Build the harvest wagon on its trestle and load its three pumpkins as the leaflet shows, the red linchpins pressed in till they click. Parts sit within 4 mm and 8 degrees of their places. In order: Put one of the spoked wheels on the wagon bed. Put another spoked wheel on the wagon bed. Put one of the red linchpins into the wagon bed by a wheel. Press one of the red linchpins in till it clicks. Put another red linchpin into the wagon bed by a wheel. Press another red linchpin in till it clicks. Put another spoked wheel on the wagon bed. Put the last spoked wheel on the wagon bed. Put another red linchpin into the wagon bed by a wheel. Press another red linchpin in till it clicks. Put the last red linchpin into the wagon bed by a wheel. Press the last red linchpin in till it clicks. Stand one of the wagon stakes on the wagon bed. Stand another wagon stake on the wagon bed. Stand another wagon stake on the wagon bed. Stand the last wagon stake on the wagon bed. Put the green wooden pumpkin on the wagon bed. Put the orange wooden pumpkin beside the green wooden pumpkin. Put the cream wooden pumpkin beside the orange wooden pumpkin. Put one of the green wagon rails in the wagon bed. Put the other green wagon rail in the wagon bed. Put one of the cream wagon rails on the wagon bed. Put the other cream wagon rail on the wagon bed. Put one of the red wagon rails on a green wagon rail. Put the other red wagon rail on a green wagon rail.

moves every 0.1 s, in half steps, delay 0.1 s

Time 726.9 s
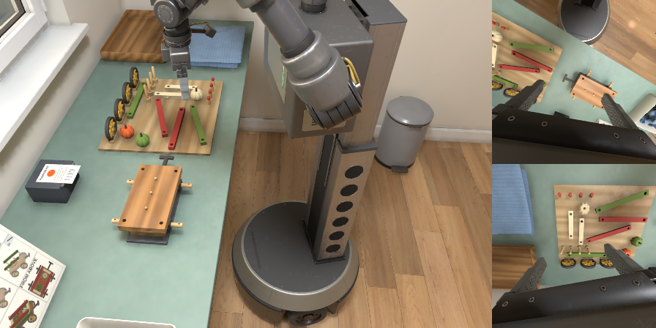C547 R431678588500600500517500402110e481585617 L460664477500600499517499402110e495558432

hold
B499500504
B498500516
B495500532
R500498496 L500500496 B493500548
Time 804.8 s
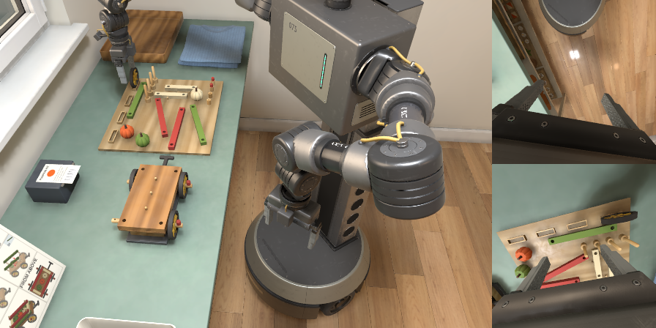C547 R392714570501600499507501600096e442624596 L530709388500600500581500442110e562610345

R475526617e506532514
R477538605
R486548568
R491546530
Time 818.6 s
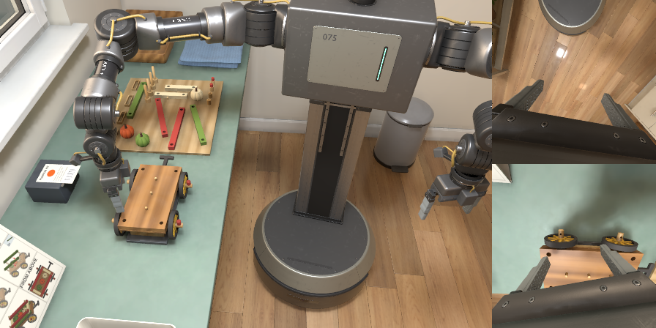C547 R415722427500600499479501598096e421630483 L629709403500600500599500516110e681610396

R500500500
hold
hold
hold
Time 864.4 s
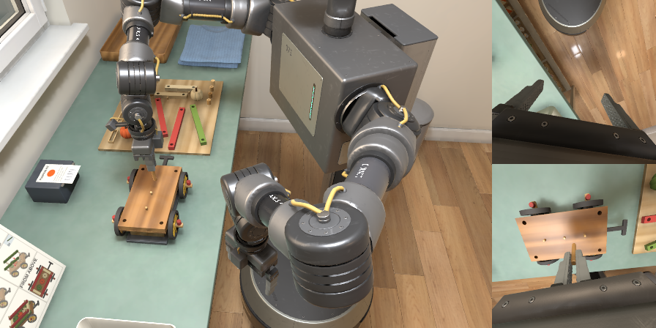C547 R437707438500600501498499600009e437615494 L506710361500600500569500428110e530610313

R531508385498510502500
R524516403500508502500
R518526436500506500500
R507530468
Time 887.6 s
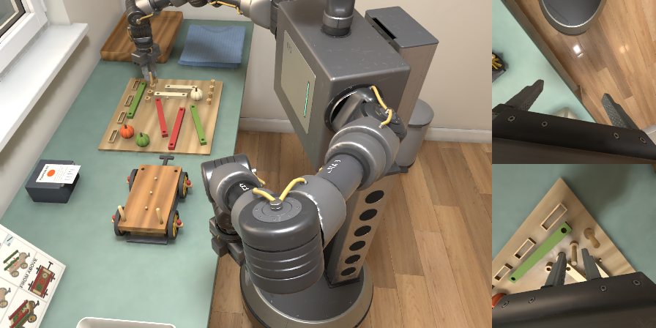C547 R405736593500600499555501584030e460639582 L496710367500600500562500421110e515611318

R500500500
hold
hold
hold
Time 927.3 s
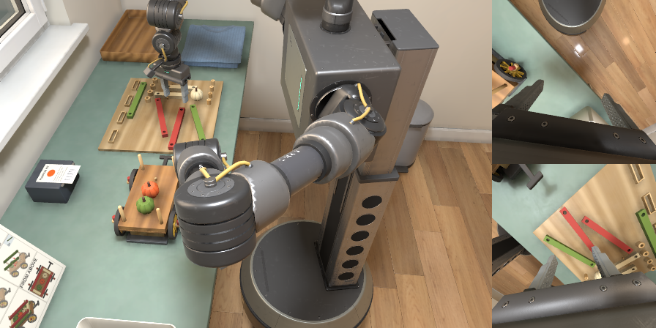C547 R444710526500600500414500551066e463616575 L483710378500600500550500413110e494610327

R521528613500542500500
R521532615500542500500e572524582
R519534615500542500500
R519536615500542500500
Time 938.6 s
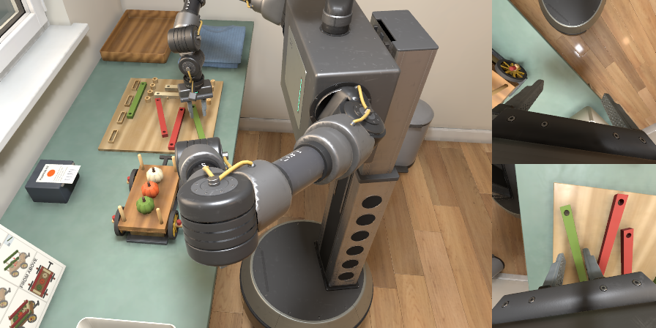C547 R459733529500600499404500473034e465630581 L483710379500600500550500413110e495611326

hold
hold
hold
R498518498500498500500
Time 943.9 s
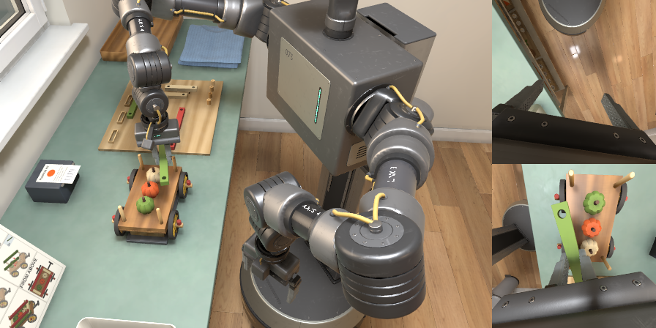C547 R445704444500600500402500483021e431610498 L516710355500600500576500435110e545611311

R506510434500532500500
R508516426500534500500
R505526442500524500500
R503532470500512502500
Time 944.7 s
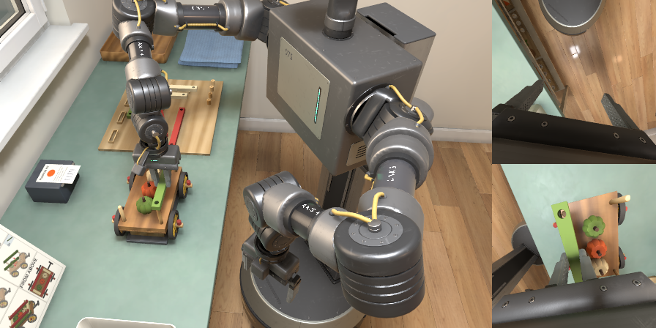C547 R446710428500600500400500507021e434617482 L516710356500600500576500435110e545611311

R502500498500502500500
R500500500
hold
R498504502
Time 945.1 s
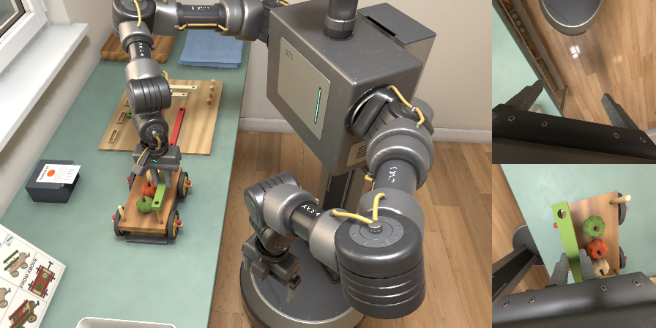C547 R446710428500600500400500508021e434617482 L516710355500600500576500435110e545611311

R498514500
R498522500502500498500
R500524500
R500518500
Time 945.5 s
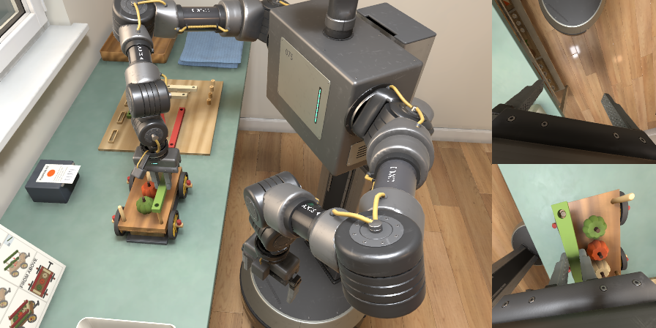C547 R446714428501600501400500508021e434619482 L516710355500600500576500435110e545611311

hold
hold
hold
hold
R500518500
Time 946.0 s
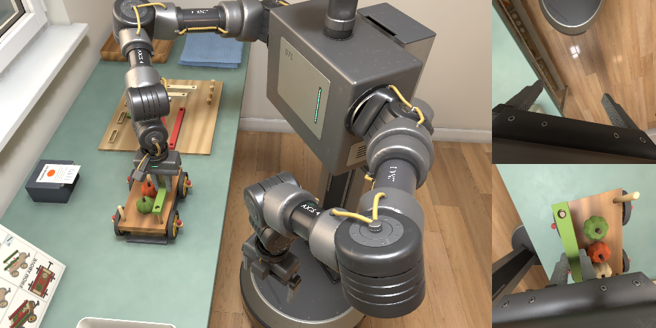C547 R446715428500600501400500508021e433620482 L516710355500600500576500435110e545611311

R500536500
R500546502
R498546500
R500544500
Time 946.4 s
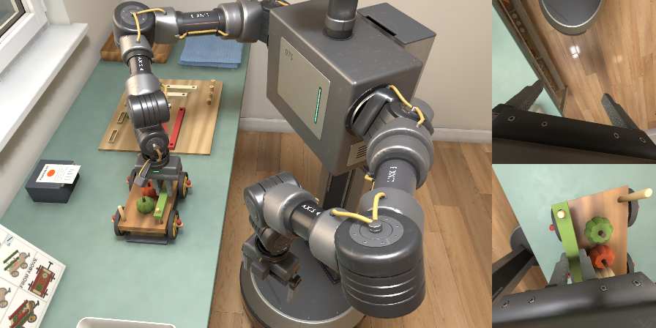C547 R446721428501600501400501508021e433625481 L516710355500600500576500435110e545611311

R502540500
R500522500
hold
R500500502
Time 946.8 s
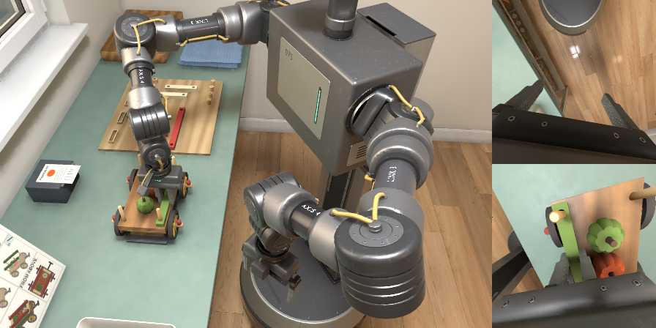C547 R446729428501600501400501508021e433630480 L516710355500600500576500435110e545611311

hold
hold
R500500500500502500510
R500500500500502500508
hold
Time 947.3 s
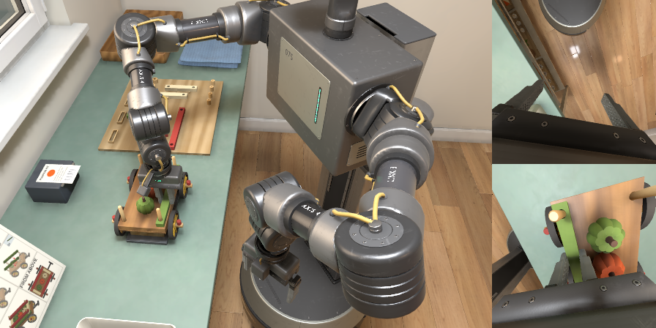C547 R446729428500600501400500508021e433630480 L516710355500600500576500435110e545611311

hold
hold
hold
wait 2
R500476500
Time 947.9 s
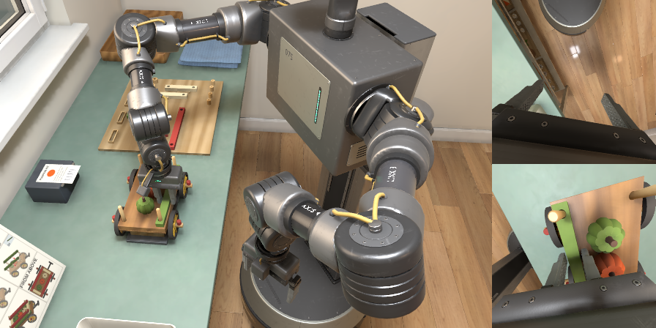C547 R446729428500600501400500509029e433631480 L516710355500600500576500435110e545611311

R500452502e500460508
R494424512e499438520
R489410530
R475412559
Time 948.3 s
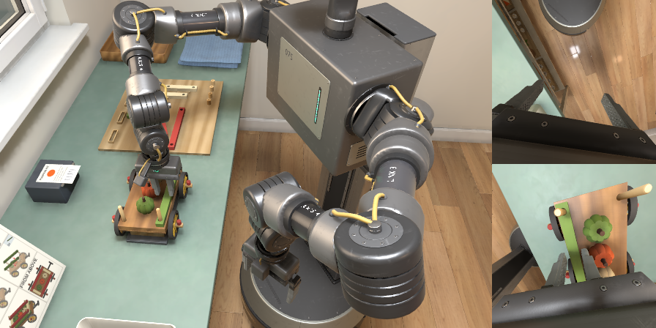C547 R445718430500600501400500509029e433624482 L516710355500600500576500435110e545611311

R464432589500498500505
R455458607
R451480615
R451498619e493494620
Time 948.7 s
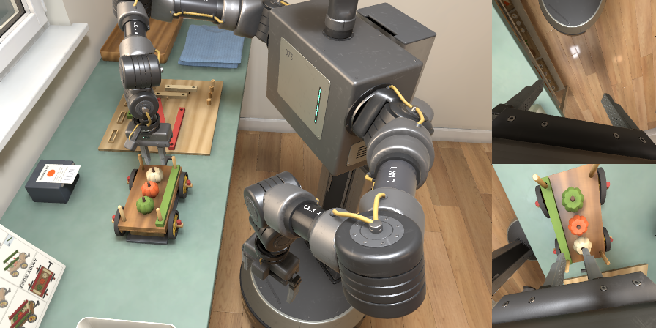C547 R438706448500600500400500508034e430613500 L516710355500600500576500435110e545611311

R453510617e499502616
R451518617e505508612
R451522617
R451522617500500500500
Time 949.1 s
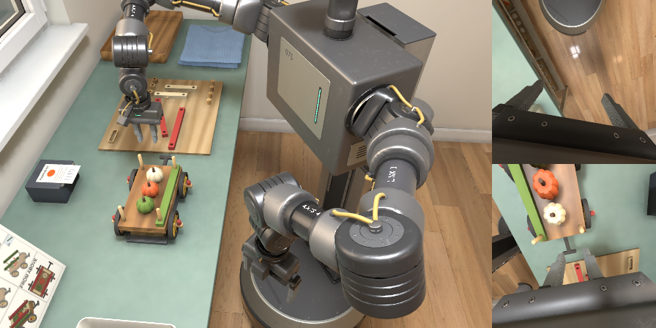C547 R428708472500600500400500508034e430613524 L516710355500600500576500435110e545611310

R451522617
R451522617
R453522617
R453522615
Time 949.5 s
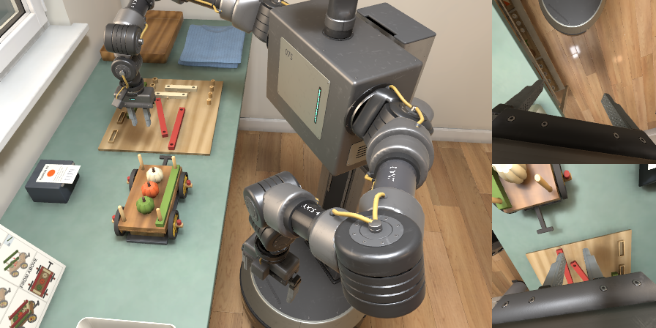C547 R418712496500600500400500508034e434618546 L516710355500600500576500435110e545611311

R451522617e534516575
R451522615500498502500e532510561
R451520615e531516555
R453522615e527526547
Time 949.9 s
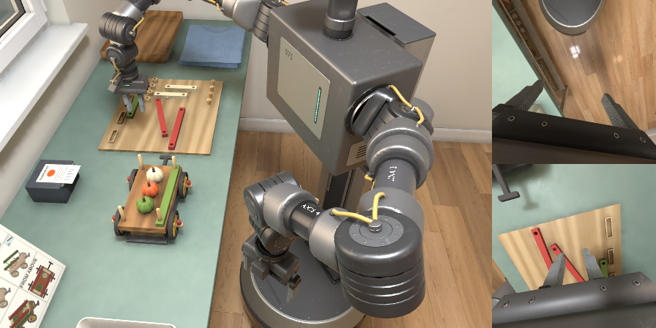C547 R408717520500600500400500507034e441622562 L516710355500600500576500435110e545611311

R453526617e525534543
R451530615
R453532611
R455538603e502532504
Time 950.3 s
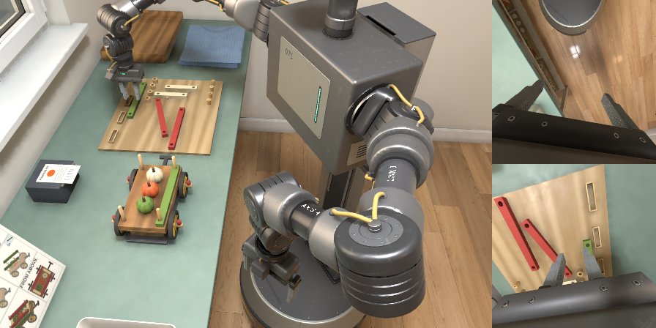C547 R399723544500600499400500507034e447627571 L516710356500600500576500435110e545611311

R464544585
R477546553
R487542524
R496526504
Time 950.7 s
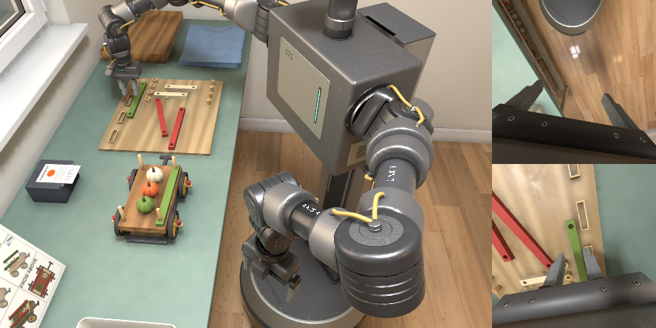C547 R392731559500600499400500507034e446633571 L516710356500600500576500435110e545611311

hold
R500500498
hold
hold
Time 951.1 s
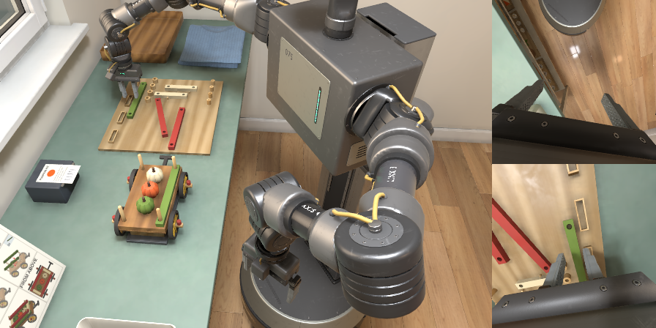C547 R392734559500600500400500507034e446635570 L516710355500600500576500435110e545611311

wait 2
R500500498
hold
R500500498
hold
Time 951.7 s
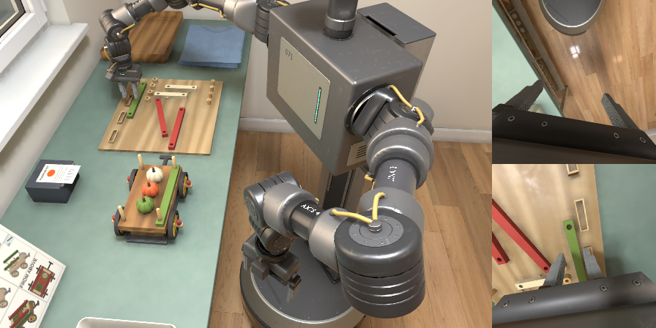C547 R392734559500600500400500507034e446635570 L516710355500600500576500435110e545611311

hold
R500516500500498500500
R500536502
R500550502
R500550502
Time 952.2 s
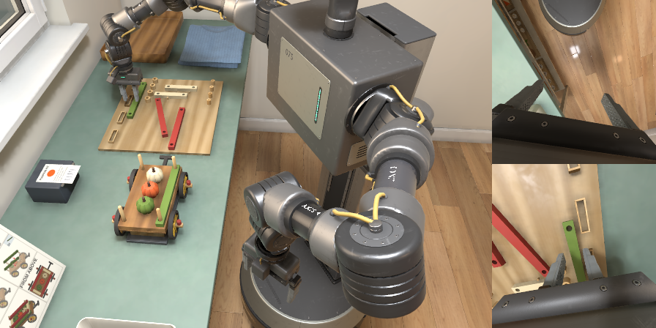C547 R392739559500600500400500506034e445637569 L516710355500600500576500435110e545611311

R500546500
R500538500500500500500
R500522500
R500508500
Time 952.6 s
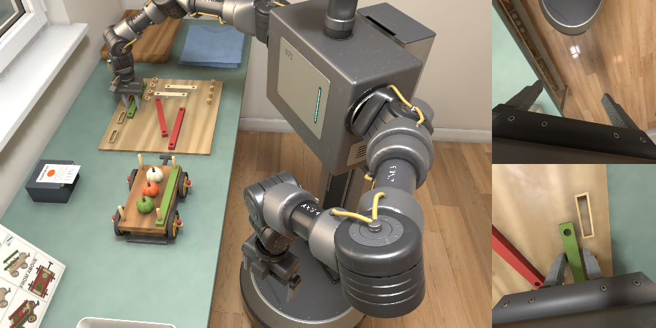C547 R392748559500600500400500506034e443642566 L516710355500600500576500435110e545611311

hold
R502500500500500500466
hold
hold
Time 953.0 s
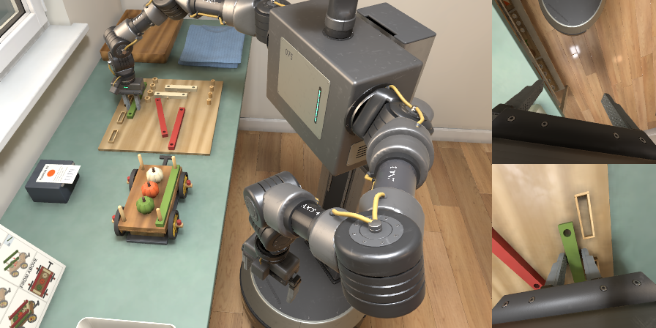C547 R392748559500600500400500506023e443643566 L516710355500600500576500435110e545611311

hold
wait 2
R500476492
R503452480
R509434450
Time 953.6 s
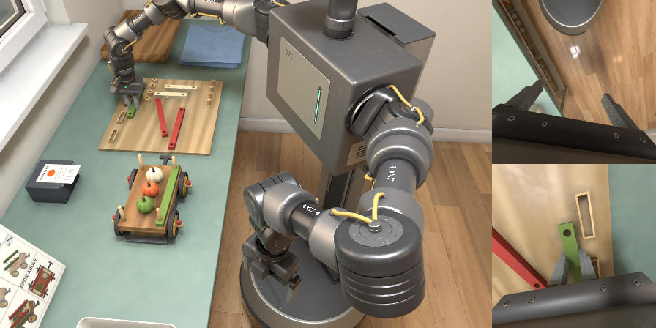C547 R392747559500600500400500506021e443642566 L516710355500600500576500435110e545611311

R518432420
R523438397
R525446387
R525454381
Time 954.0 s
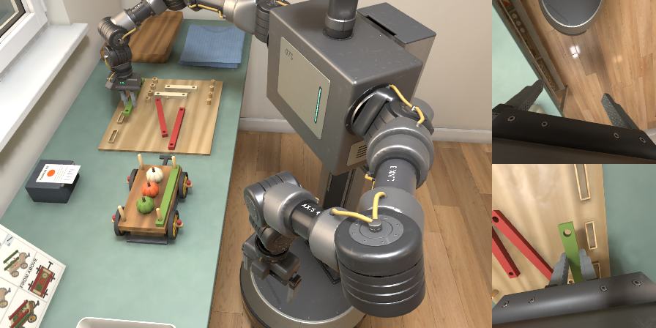C547 R395734544500600500400500506021e444635568 L516710355500600500576500435110e545611311

R525458381500502498500e473474455
R525462379e467474441
R525464379
R525466377
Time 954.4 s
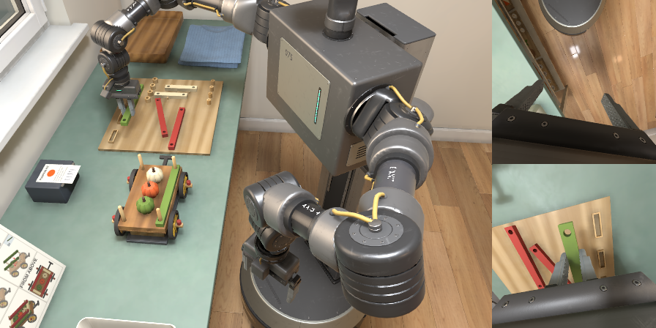C547 R400725520500600500400500507021e439630559 L516710355500600500576500435110e545611311

R527470379
R525468379
R525470377e474468409
R525470377e479462399
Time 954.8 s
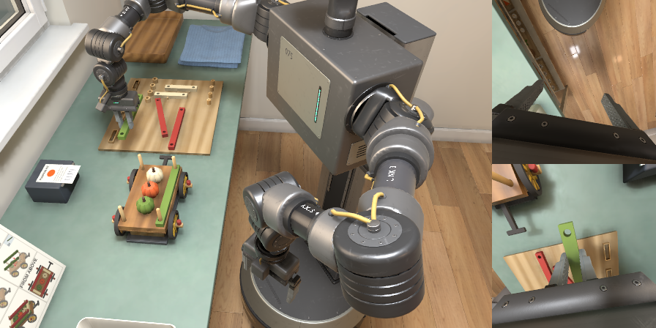C547 R405718495500600500400500507021e432627544 L516710355500600500576500435110e544611311

R527470377e483470396
R527470377e489476398
R525474377e495478392
R525476379500502500500e503472386
